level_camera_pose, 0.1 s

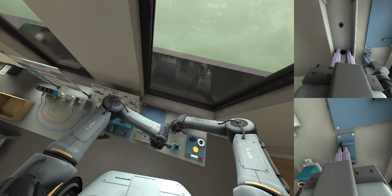R 221 951 65, 0 100 0, 29 0 96, 5. L 60 821 -30, 0 100 0, 52 0 86, 20. Base. Head 8 69. Camera 967, 0 93 36, 100 0 0
R555738266500600500529500596005 L515705243500600500552500586020 B500500500 E500500

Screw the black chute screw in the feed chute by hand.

R555738266500600500529500596000 L515705243500600500509500600020
